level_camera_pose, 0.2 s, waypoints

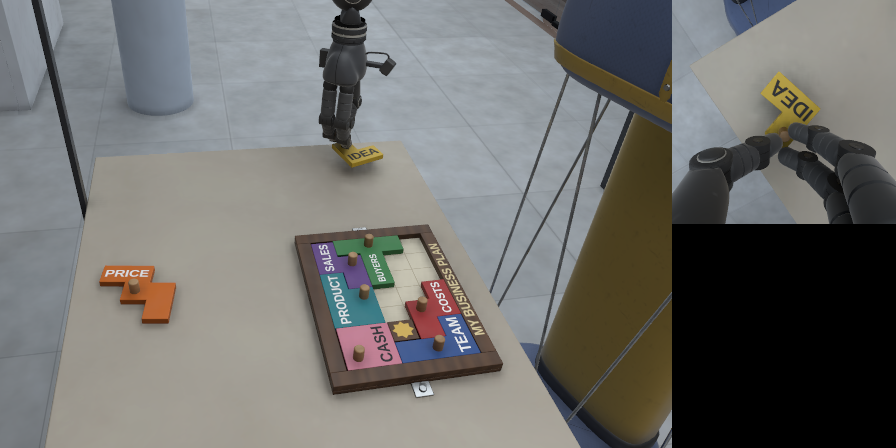R 45 558 1009, 0 100 -5, -35 -5 -93, 0, tips 0 -13 176, 15 14 179, -15 4 176. Camera 620, 4 61 79, 100 -6 0
R511640502500600495465495407000t500500500i500500500m500500500

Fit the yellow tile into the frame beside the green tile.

R517633480504600494500494400000t500507497i500489496
